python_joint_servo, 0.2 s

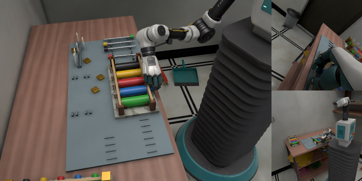R joints 10 16 104 59 -90 -57, 436 -175 870, 5 17 -98, 33 93 17, 14, tips 15 32 124, 24 62 125, 6 61 125, -10 40 66, -22 40 59. Torso joints 408. Base. Camera 873 416 1621, -34 -59 -73, -86 50 -1
arm.servo_j([0.180, 0.283, 1.807, 1.036, -1.568, -1.002])
arm.gripper.move(0.014)
arm.move_thumb(0.015, 0.032, 0.124)
arm.move_index(0.024, 0.062, 0.125)
arm.move_middle(0.006, 0.061, 0.125)
arm.move_ring(-0.010, 0.040, 0.066)
arm.move_little(-0.022, 0.040, 0.059)
torso.move(0.408)
base.move(0.000, 0.000, 0.000)

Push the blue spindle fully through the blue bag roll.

arm.servo_j([0.162, 0.290, 1.845, 1.039, -1.569, -0.981])
arm.gripper.move(0.016)
arm.move_thumb(0.015, 0.031, 0.124)
arm.move_index(0.024, 0.063, 0.125)
arm.move_middle(0.006, 0.063, 0.125)
